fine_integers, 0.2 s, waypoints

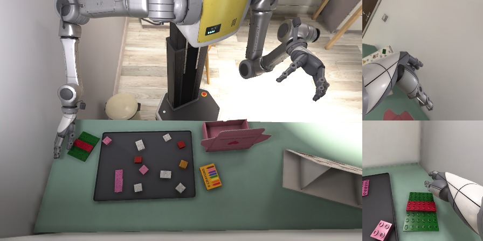R 187 -737 50, 47 15 -87, 37 -93 4, 41, tips 29 100 106, 28 153 106, 5 162 114, -19 151 111. L 525 15 440, 47 -86 -20, -88 -46 -10, 104, tips 9 10 133, 25 -112 135, 6 -113 135, -11 -113 131. Base. Camera 677 -520 943, -38 25 -89, 47 88 5
18747,-73740,4979,-29228,-5698,-7843,4120,2932,10034,10552,2783,15347,10604,466,16202,11423,-1852,15100,11112,52467,1493,44044,17167,-11401,14854,10370,877,987,13310,2492,-11248,13484,649,-11252,13532,-1138,-11327,13128,0,0,0

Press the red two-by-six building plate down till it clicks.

18731,-73724,4972,-29163,-5811,-7917,1865,2732,8934,10452,1883,11247,13404,366,11302,13623,-1752,12800,12412,52453,1480,44053,17155,-11395,14866,10370,878,986,13311,2493,-11249,13484,650,-11251,13532,-1138,-11326,13128,48,33,1
